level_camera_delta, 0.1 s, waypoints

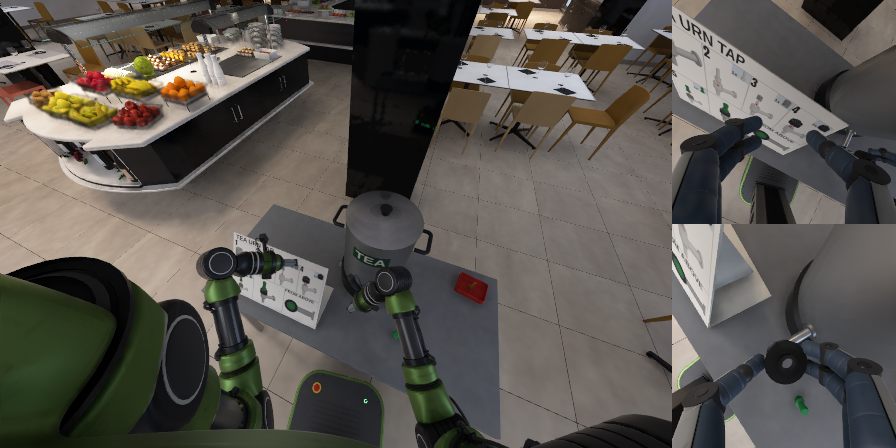R 82 777 293, -8 92 37, 73 -19 65, 37, tips 0 -28 145, 12 27 146, -12 26 146. L -173 651 347, 15 90 41, 98 -19 5, 47, tips 0 33 145, 12 -32 147, -12 -32 147. Base. Camera 991, 0 78 63, 100 0 0

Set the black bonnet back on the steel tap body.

R498534502499470500485t500516496i500486496m500487497 L500500499501501501499t500500501i500500500m500500500 B500500500
